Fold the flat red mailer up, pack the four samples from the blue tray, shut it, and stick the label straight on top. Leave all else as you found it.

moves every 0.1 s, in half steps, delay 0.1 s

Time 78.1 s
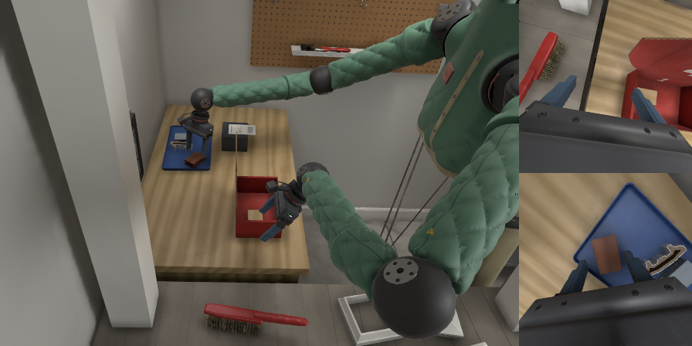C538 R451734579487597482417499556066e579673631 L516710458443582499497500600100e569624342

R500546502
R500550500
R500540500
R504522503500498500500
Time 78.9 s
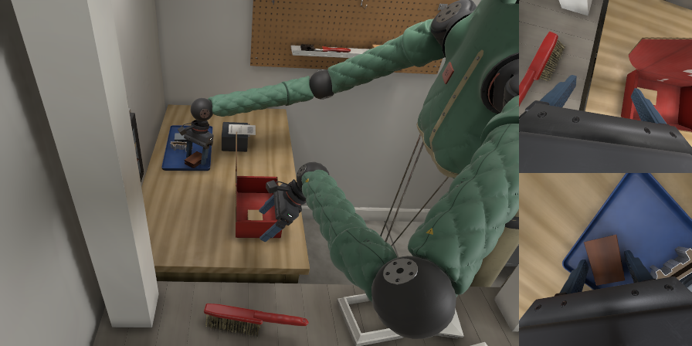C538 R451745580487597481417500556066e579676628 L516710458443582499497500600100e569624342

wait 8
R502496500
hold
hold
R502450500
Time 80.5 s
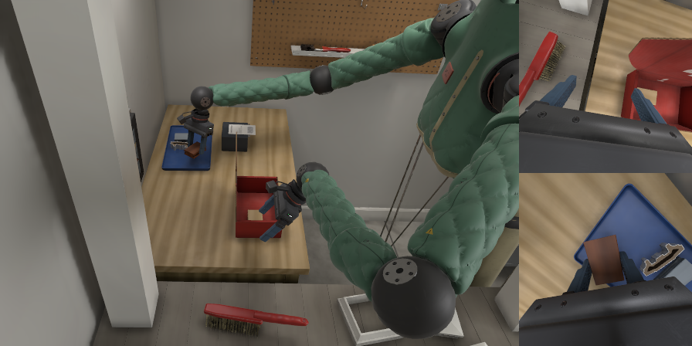C538 R451733580487597482417500556050e579673632 L516710458443582499497500600100e569624342

R585462488498544500500
R602486487498550500500
R604494486500548500500
R608500484500548498500
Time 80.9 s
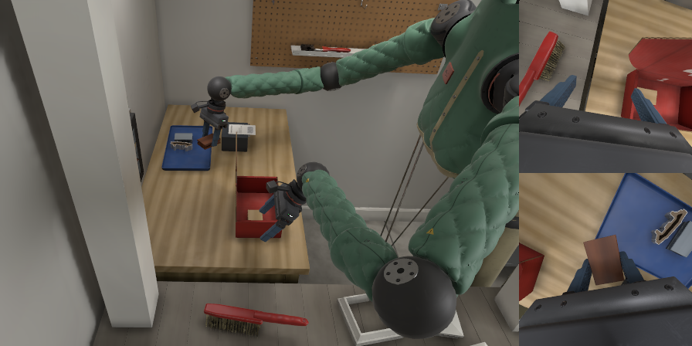C538 R468720577482597485435499576050e591674643 L516710458443582499497500600100e569624341

R607502482498548498500
R605502482498548500500
R603500479500548500500
R599498467500548498500
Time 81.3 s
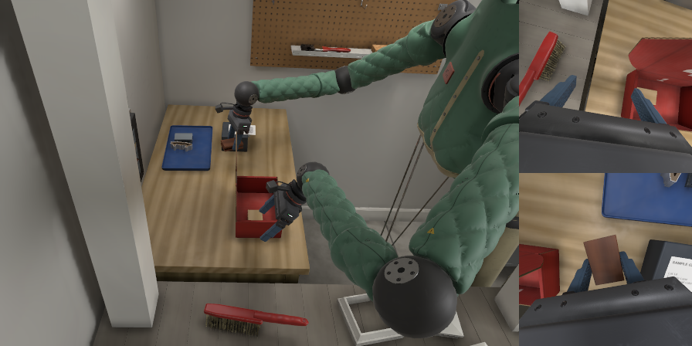C538 R491720574478597492466500594050e607681648 L516710458443582499497500600100e569624342

R588500448500546498500
R564500424500530500500
R539500405
R520498396
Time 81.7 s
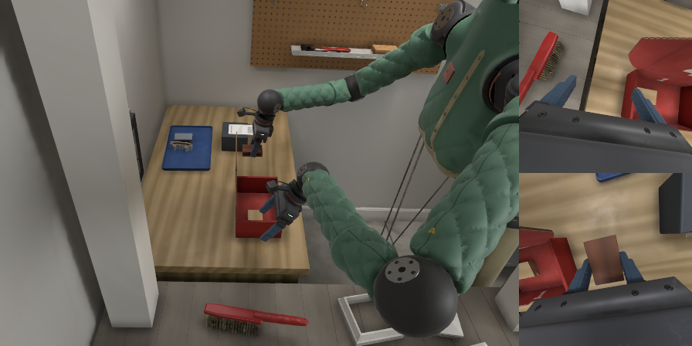C538 R509721563477597499496500600050e616689645 L516710458443582499497500600100e569624342

R508498396
R504496393
R504498393e449526420
R506504394500500500500
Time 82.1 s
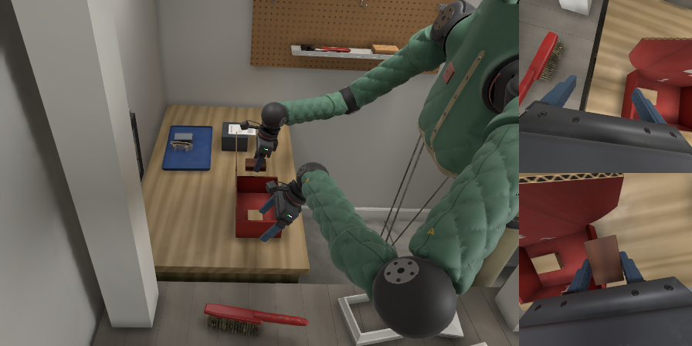C538 R511721540477597499497500600050e608696630 L516710458444583499497500600100e569624342

R504510407
R504508440
R503500482
hold
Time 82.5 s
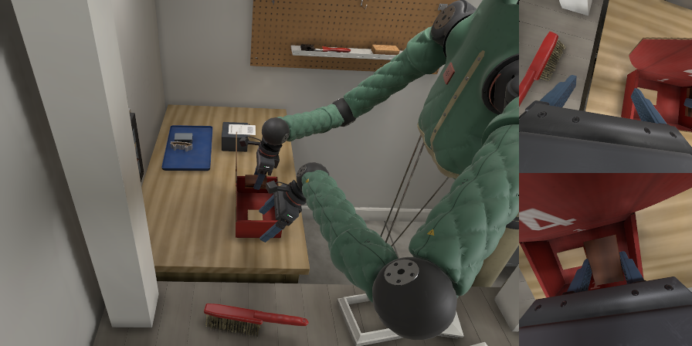C538 R512723521477597500497499600050e601701616 L516710458444583499497499600100e569624342

R503498505
hold
hold
R500534502
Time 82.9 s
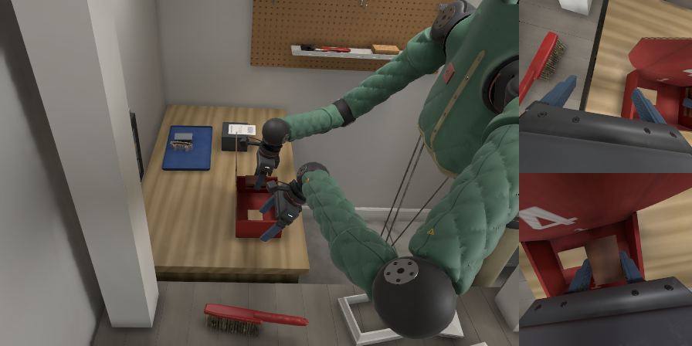C538 R512723521477597499496500600050e602701616 L516710458443582499497500600100e569624342

R500570502
R502586502500500498500
R501578504
R501560504
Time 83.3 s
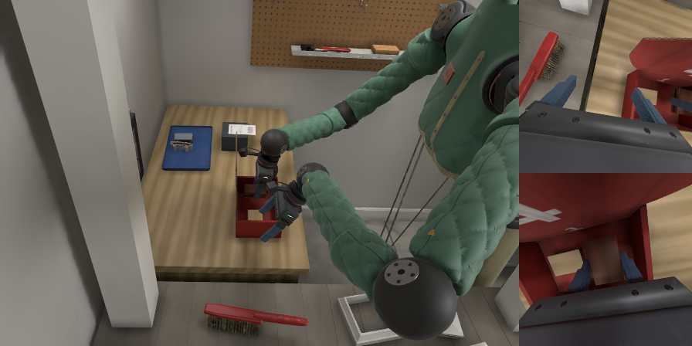C538 R511735521478598500497499600050e605703615 L516710458443582499497500600100e569624342

R502540502498500502510e505504497
R502518500
R502504500500500500500
hold
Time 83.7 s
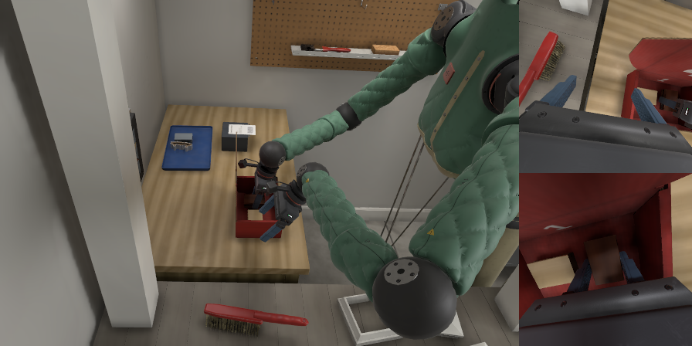C538 R511745521478598499497500600059e608705615 L516710458443582499497500600100e569624342

hold
hold
R504450503
R505404505500500500531
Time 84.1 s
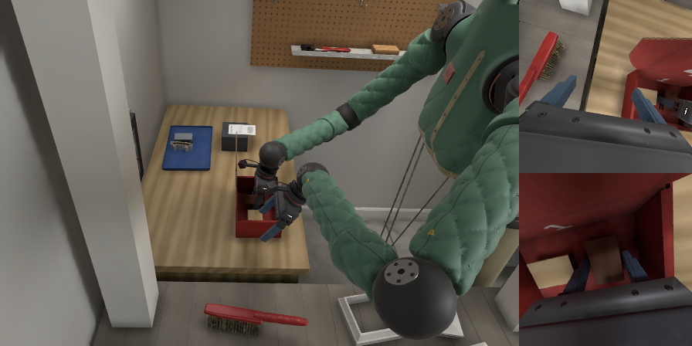C538 R511745521478598500497500600060e607705615 L516710458443582499497500600100e569624342

R504384511
R504398523
R500434559e493472541
R500470593e515468568
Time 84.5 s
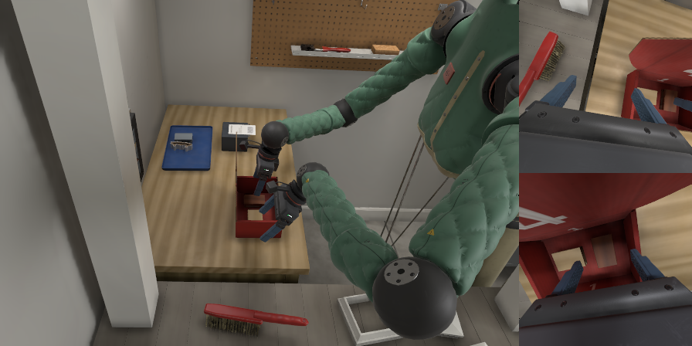C538 R512724523478598500497500600091e603701617 L516710458443582499497499600100e569624342

R499492613
R499498613
R496498613
R493498610
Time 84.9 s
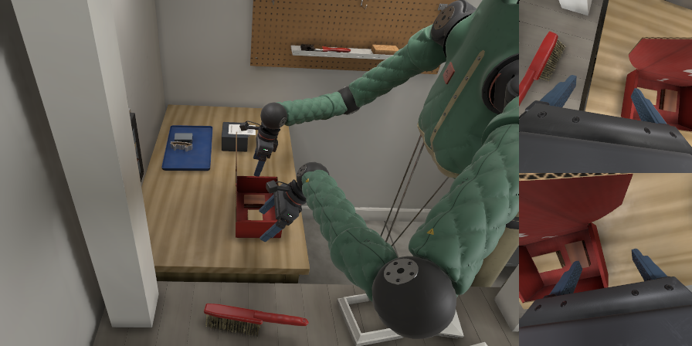C538 R511721542478598499496500600091e609694634 L516710458443583499497500600100e569624342

R481498610500504500500
R466498604500512500500
R446498590500530500500
R427498581500548500500
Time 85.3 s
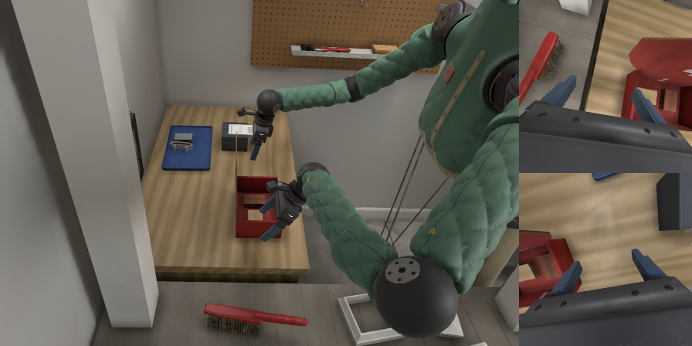C538 R508721566478598500499500600091e616688646 L516710458443582499497500600100e569624342

R415498566502556500500
R408498559502556502500
R407498555502556502500e431502451
R407496555502554500500
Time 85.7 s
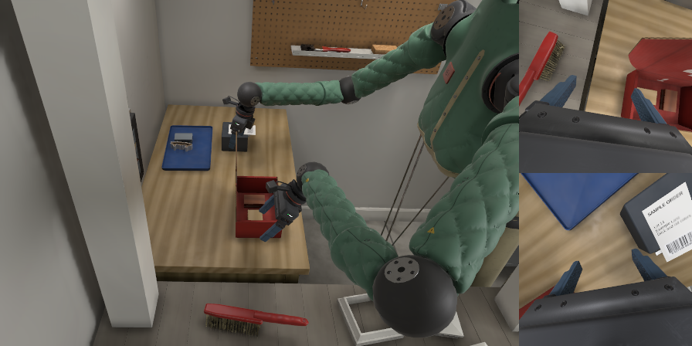C538 R489721584480598508538500593091e609689641 L516710458444583499497500600100e569624342

R407496557502556500500
R410496553500554502500
R407496555500554502500
R407496555502554500500
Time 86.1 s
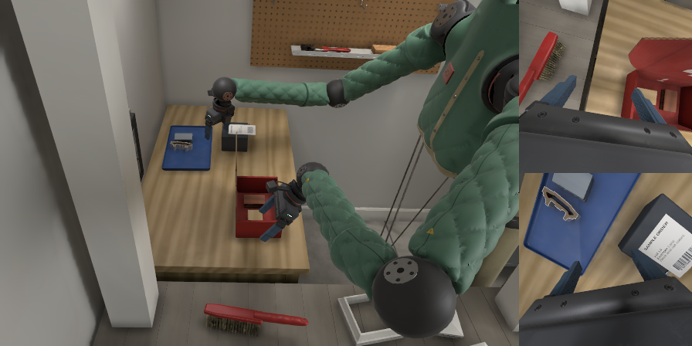C538 R468721597485598515572500570091e595687631 L516710458444583499497500600100e569624342

R405496556502556500500
R407498555502556502500
R409502555502558502500e396438431
R416512550502556500500e395428429
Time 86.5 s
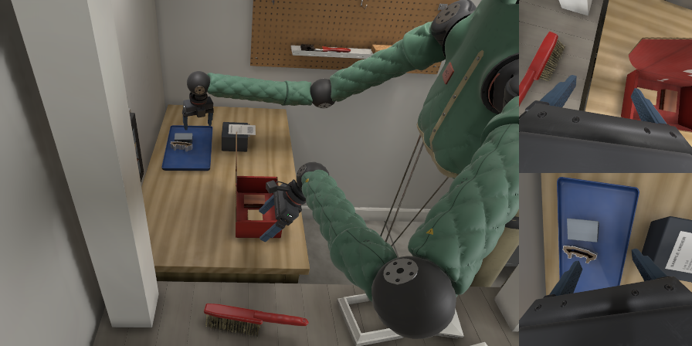C538 R448722609493598520593500536091e577681618 L516710458444583499497500600100e569624342

R439544534502536502500e418444435
R469572515502514502500
R491552507
R500518502
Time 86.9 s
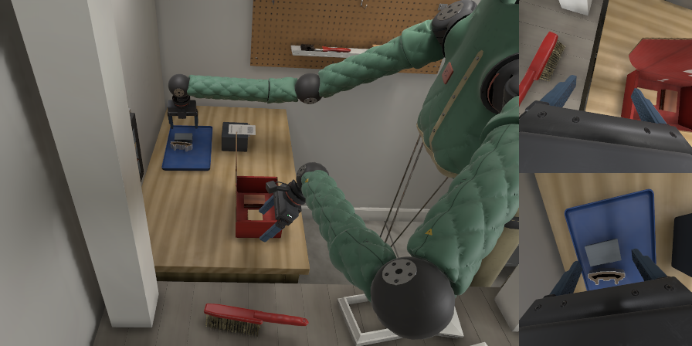C538 R434731617499598521600499509091e563672608 L516710458444583499497500600100e569624342

hold
hold
hold
hold
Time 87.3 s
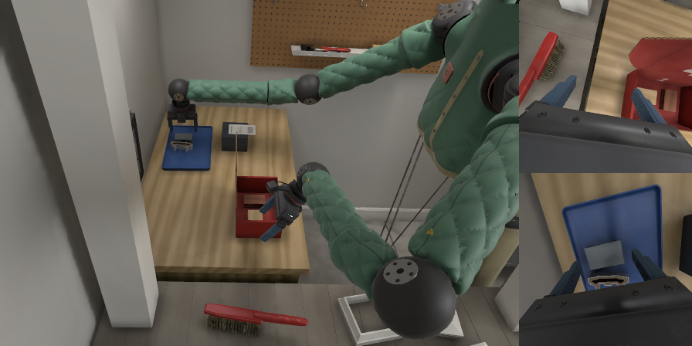C538 R434734617498598522600500509091e563672607 L516710458443582499497500600100e569624341

hold
hold
R502496498
hold
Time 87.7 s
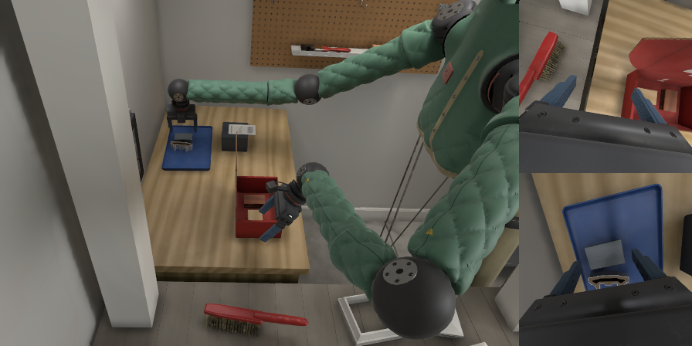C538 R434734617498598522600500509091e563672607 L516710458444583499497500600100e569624341

hold
hold
R500522502
R498546502500498500500
R502550500
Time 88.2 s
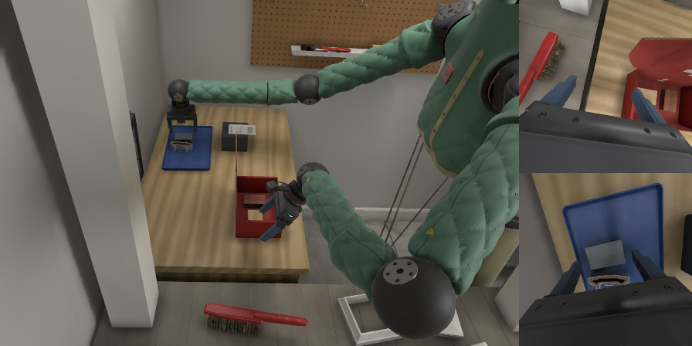C538 R433736617498598522600500509091e562672606 L516710458443582499497500600100e569624341

R504540501
R504520503
hold
R504496501
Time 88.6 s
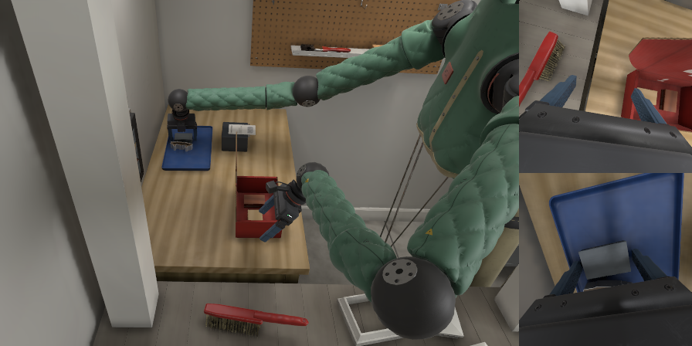C538 R433745617498598522600500510091e561672603 L516710458444583499497500600100e569624341

R504498501500500500477
hold
hold
hold
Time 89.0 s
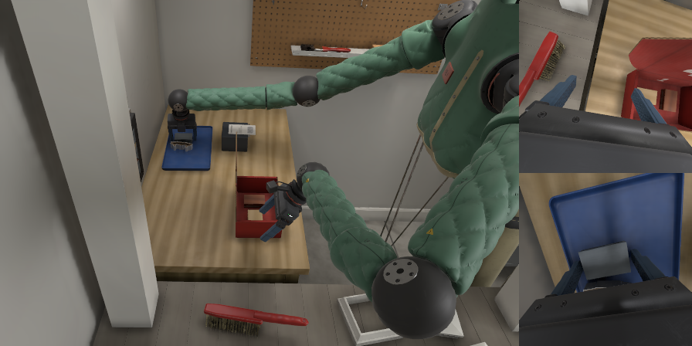C538 R433745617498598522600500510077e561672603 L516710458443582499497500600100e569624341

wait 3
R504496501
R506494501
hold
R504496503
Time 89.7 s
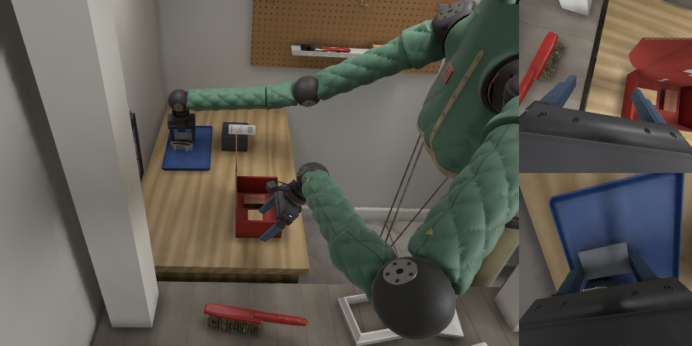C538 R433745617498598522600500510074e561672603 L516710458443582499497500600100e569624341

hold
hold
R504450501
R506404499
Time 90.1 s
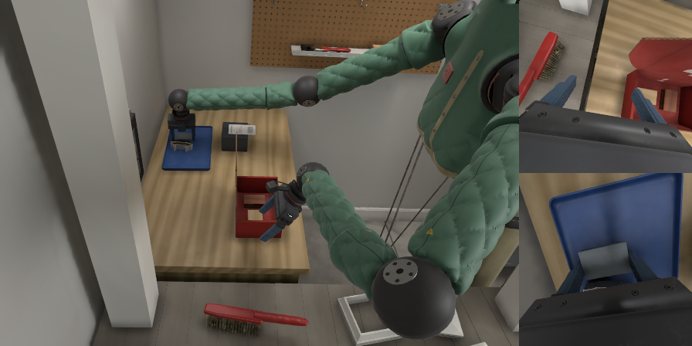C538 R433745617498598522600499510074e561672603 L516710458443582499497500600100e569624341

R517384493500496500500
R533398483500488500500e515500531
R556434469500470500500e539522541
R581466453498452500500e563540547
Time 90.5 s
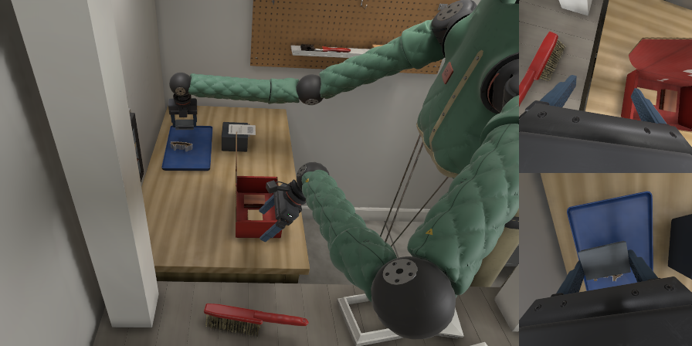C538 R437724615497597522599500514074e566674611 L516710458443582499497500600100e569624341

R597488444498444498500
R597494444498444498500
R597500444498446498500
R597500444498448500500
